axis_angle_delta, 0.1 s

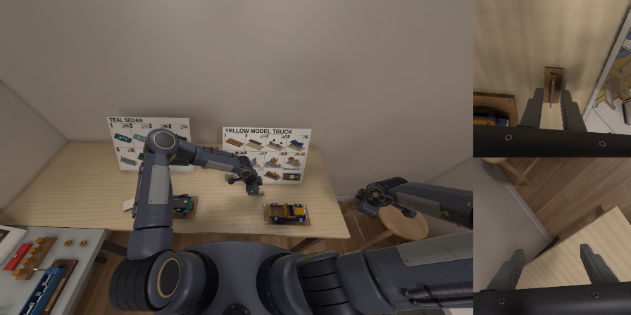R 335 -506 933, 22 -24 -94, -78 54 -32, 72. L 436 -94 829, -1 -35 -94, 100 -1 0, 22. Base. Camera 49 0 1582, 62 2 -78, 3 -100 0

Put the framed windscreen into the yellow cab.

right position: 0.0 0.0 0.0
left position: 0.0 0.0 -0.4; rotation: -0.14 -0.98 0.12 0.1
base: 0.0 0.0 0.0
